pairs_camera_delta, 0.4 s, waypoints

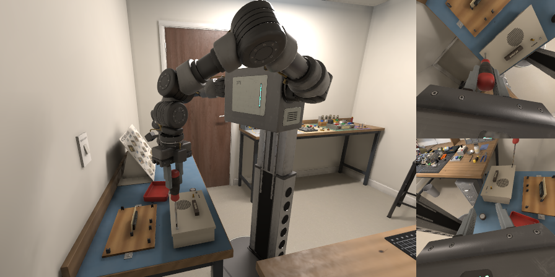R -159 74 924, 51 70 -51, -80 17 -57, 44. L -104 133 568, 0 96 28, 66 -20 72, 29. Base. Camera 518, 0 -96 -27

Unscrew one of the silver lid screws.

R: position x=+0 y=+0 z=+0 | L: position x=+1 y=+1 z=+0 rotation rx=+0.2 ry=+52.3 rz=+14.5 grip=-29 | base forward=+0 left=+0 turn_left=+0.0
